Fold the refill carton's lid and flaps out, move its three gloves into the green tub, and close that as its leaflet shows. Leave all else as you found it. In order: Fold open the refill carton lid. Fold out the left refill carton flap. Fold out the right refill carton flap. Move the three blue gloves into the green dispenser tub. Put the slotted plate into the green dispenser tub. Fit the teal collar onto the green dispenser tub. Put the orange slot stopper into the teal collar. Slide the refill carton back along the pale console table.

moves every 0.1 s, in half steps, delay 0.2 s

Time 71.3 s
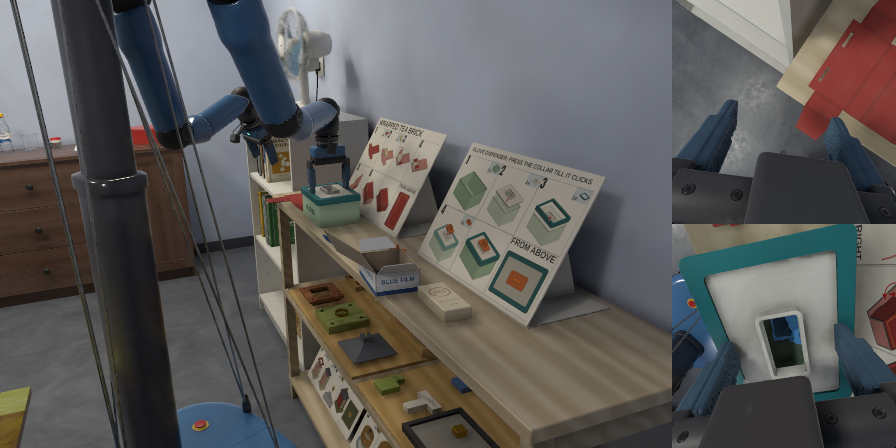C518 R492610674500600501595500533094e467545599 L439597741521590537568514428087e390558650

R500492500500500500460
R500494500500500500460
R499498499500500500460
R499502499500500500460
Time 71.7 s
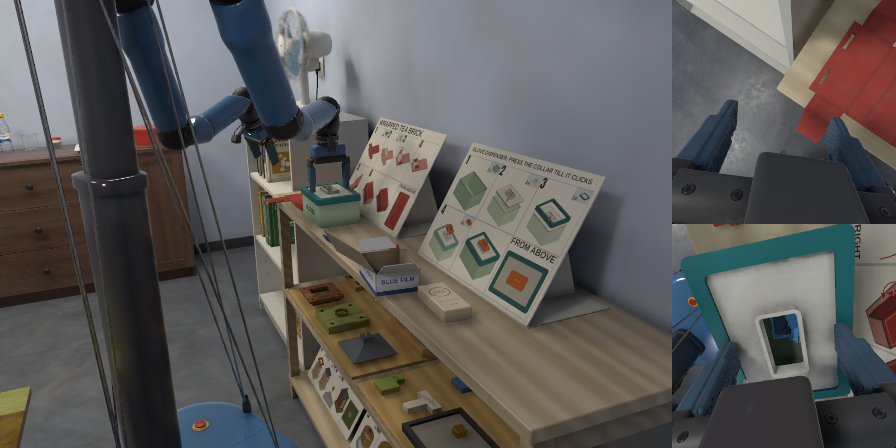C518 R492609674500600500595500533092e467546598 L439598742520591537568514428087e390559651

R500504500500500500460
R500504500500500500460
R500502500500500500490
R500502500500498500490
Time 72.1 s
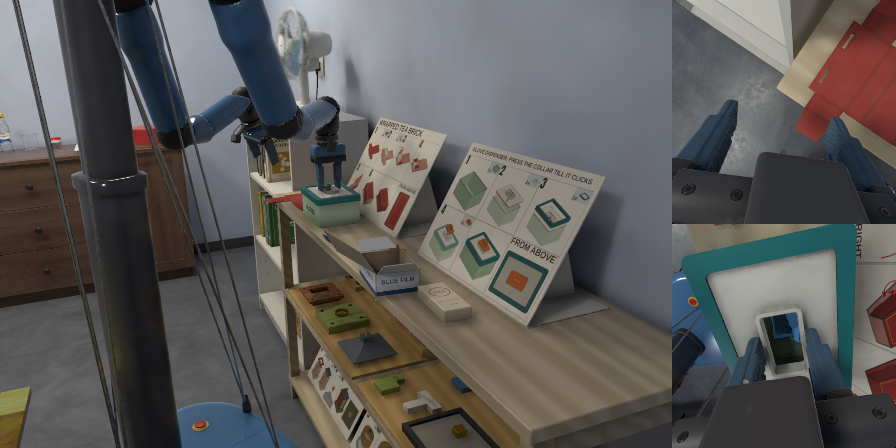C518 R492609674500600500595500533041e467546598 L439598741521591537568514428087e390559650

R500502500500500500490
hold
R500498500
R500494500
R500488500
R500486500
hold
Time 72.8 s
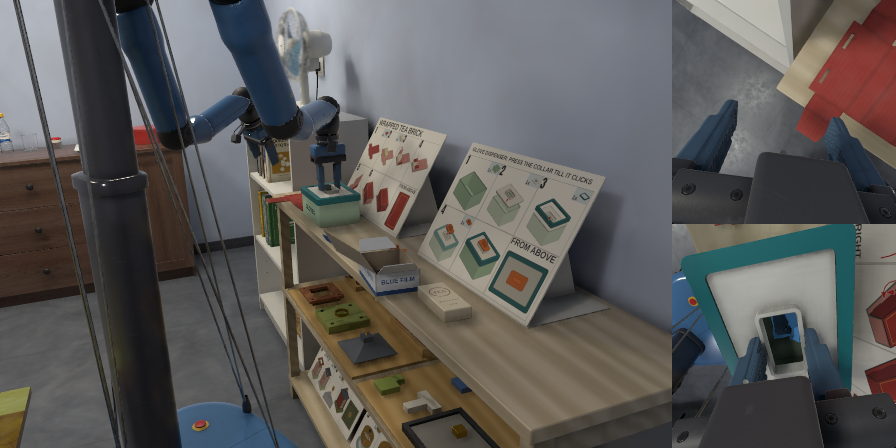C518 R492608674500600500595500533039e467546598 L439598742520591537568514428087e390559650

R499494499
hold
R500496500
R500498500
